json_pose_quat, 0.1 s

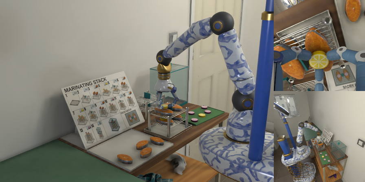R 440 66 136, -1 -1 -100, 79 62 -1, 33, tips 0 -25 132, 21 12 133, -21 12 132. Base. Camera -463 1278 704, 63 -71 -30, -75 -66 -1
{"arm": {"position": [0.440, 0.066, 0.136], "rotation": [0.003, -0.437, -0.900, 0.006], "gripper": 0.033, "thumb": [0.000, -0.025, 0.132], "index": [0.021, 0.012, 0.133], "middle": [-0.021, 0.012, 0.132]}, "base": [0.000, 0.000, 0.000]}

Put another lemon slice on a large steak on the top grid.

{"arm": {"position": [0.440, 0.066, 0.135], "rotation": [0.003, -0.437, -0.900, 0.003], "gripper": 0.018, "thumb": [0.000, -0.023, 0.131], "index": [0.018, 0.010, 0.132], "middle": [-0.018, 0.010, 0.131]}}
